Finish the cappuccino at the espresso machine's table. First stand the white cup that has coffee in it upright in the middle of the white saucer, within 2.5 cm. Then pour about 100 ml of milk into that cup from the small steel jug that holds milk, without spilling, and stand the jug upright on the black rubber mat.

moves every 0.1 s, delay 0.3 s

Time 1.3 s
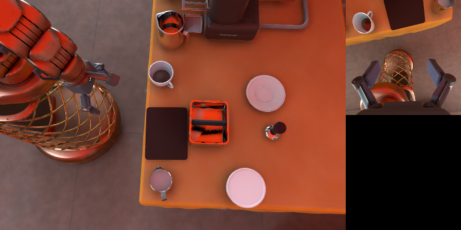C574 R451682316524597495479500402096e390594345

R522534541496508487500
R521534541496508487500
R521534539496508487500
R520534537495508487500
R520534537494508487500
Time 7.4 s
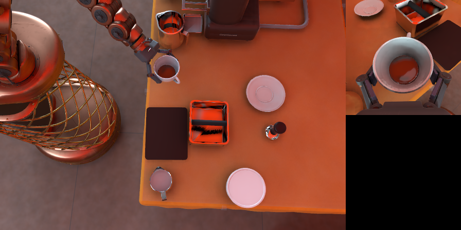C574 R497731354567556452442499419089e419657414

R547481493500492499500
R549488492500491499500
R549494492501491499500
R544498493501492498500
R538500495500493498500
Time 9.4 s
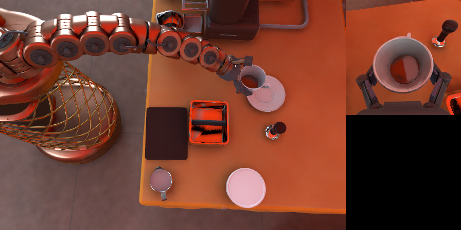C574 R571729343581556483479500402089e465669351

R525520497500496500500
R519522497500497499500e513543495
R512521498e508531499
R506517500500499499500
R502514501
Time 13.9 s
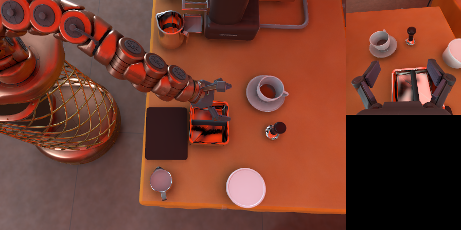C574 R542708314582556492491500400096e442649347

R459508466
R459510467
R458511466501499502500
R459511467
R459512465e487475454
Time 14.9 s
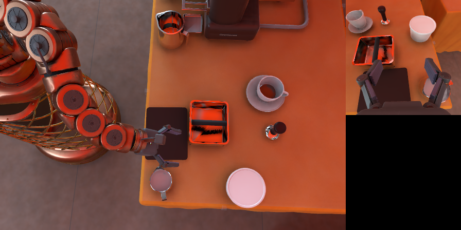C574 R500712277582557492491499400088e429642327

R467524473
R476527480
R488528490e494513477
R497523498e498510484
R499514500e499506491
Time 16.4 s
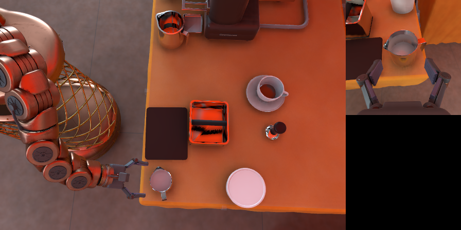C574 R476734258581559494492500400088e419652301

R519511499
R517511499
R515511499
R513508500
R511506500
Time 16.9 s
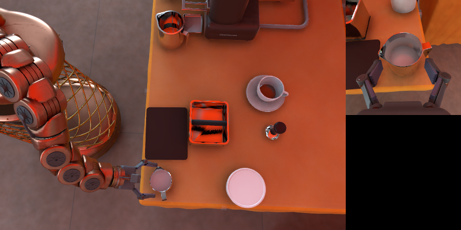C574 R484740257581559495493500400088e422656297

R508505500
R505504500
R502502500
hold
R500500500500500500460
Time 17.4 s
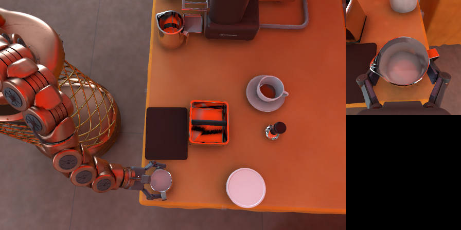C574 R491744257581559495493500400088e424661295

R500500500500500500460
R500500500500500500460
R499500500500500500460
R500500500500500500460
R500500500500500500490
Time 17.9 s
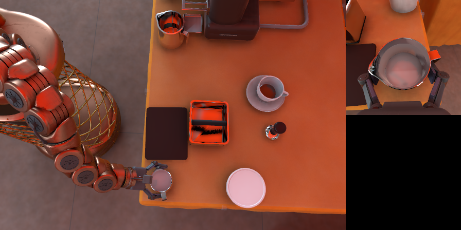C574 R491745257581559494493500400082e425661295

R500500500500500500490
R500500500500500500490
hold
R500498500
R500494500
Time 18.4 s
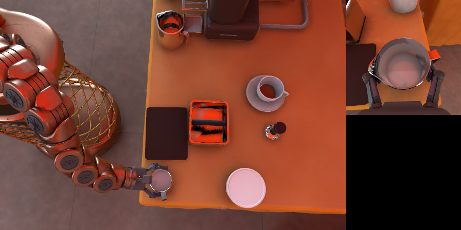C574 R491745257581559494493500400076e425661295

R500487501
R500482501
R500484500
R500487499
hold
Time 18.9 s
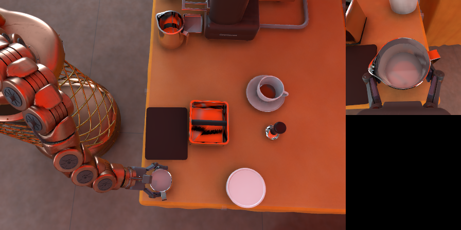C574 R491742257581559494493500400076e425659296

hold
hold
hold
R502497502
R505494504
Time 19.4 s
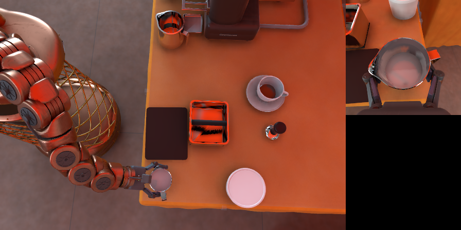C574 R491737257581559494493500400076e424655297

R510489507
R516485511
R523481516
R528478520499501500500
R534476524498501500500
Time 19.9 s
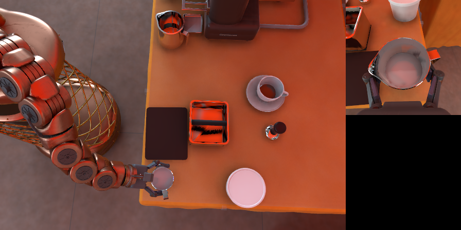C574 R494735258581559494493500400076e425654299

R538477526497501499500
R540480527496501499500
R542482529495501498500e518499535
R543483530494501498500e518501535
R544485531493501498500e519502532
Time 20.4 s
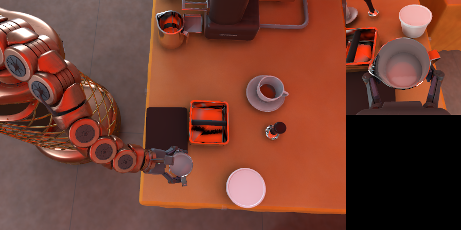C574 R510724269581559492492497400076e433648311

R544487530492501499500e518505527
R547483528491501498500
R545486530492501498500
R544492533492501498500
R543492531491501498500
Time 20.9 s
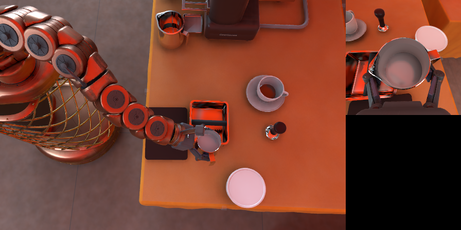C574 R532718285581556485490487401076e443649327

R543492530491501497500
R543494529491501498500
R543496528490501498500
R544500527488502498500
R544503526488502498500e530533520
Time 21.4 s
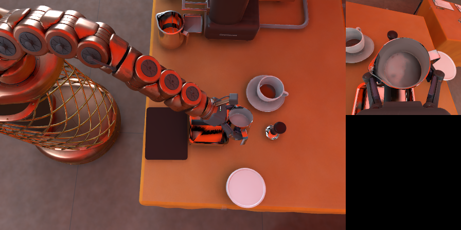C574 R556713301583551475488472405076e455651335

R539507522487501498500e526540518
R536512519487500497500e526545515
R532515514486500497500e521549512
R526518507487500497500
R518517503490500498500
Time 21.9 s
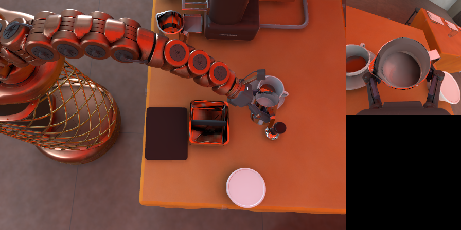C574 R577715314583543465486455412076e470663344

R513513501492500498500
R508507501
R504506501497500500500
hold
R501499500
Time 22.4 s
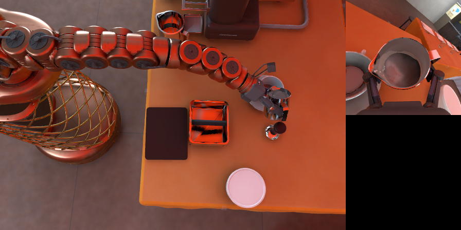C574 R590722318584532457484439422076e479685349

hold
hold
hold
hold
hold
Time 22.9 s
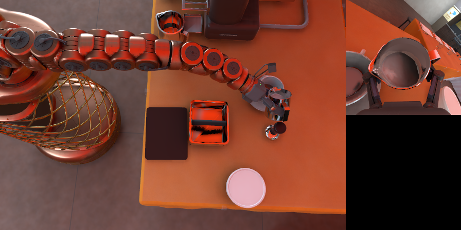C574 R591724318584531456484437424076e480689350

hold
hold
hold
hold
hold
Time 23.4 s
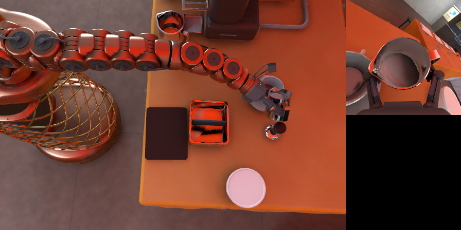C574 R591724318584531456484437424076e480689350

hold
hold
hold
hold
hold
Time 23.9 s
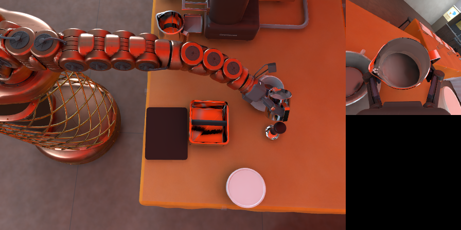C574 R591724318584531456484437424076e480689350

hold
hold
hold
hold
hold
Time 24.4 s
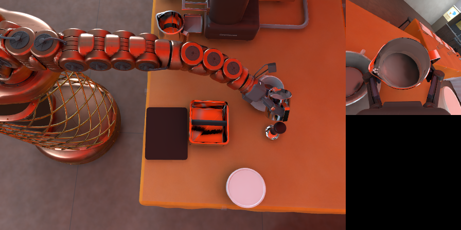C574 R591724318584531456484437424076e480689350

hold
hold
hold
hold
hold
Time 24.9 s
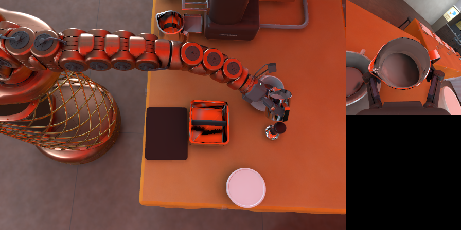C574 R591724318584531456484437424076e480689350

hold
hold
hold
hold
hold
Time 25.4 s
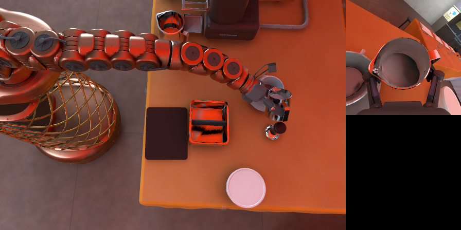C574 R591724318584531456484437424076e480689350

hold
hold
hold
hold
hold
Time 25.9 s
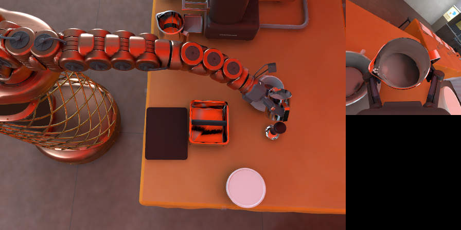C574 R591724318584531456484437424076e480689350

hold
hold
hold
R500497500495500499500
R500496500490499498500
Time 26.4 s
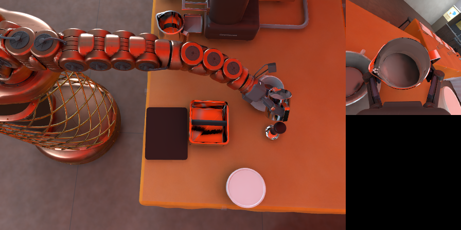C574 R591724318584531456484437424076e480689350

R500495501486499498500
R500494500484500498500
R500494500483501498500
R500493501483500497500
R499492501487500497500e496522498
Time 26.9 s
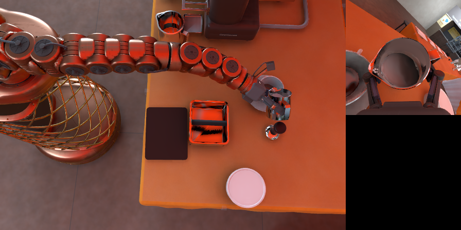C574 R591723318585524453483428432076e479692349

R499496501492500498500
R500499501495500499500
R500497502495500499500
R500496502495500499500e501500503
R500497501495500499500e501498502
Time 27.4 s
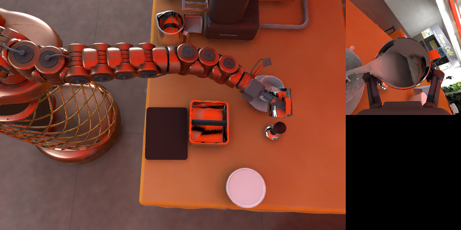C574 R591720318585509449480415452076e478703349

R500498501495500500500
R500499501495500500500
R499497501495500499500
R499498501495500499500
R500498501495500499500e502501503
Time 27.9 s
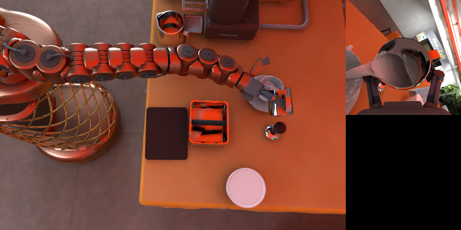C574 R591719319585503448479411460076e478704350

R500499501495500499500
R499499501495500500500
R499498500495500499500
R500498501495500499500
R500499501495500499500e502504503
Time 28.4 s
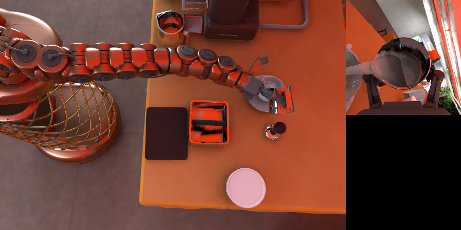C574 R591718320586497448478408469076e478706351

hold
R500501501
hold
R500500501501500501500
R500501498507500501500
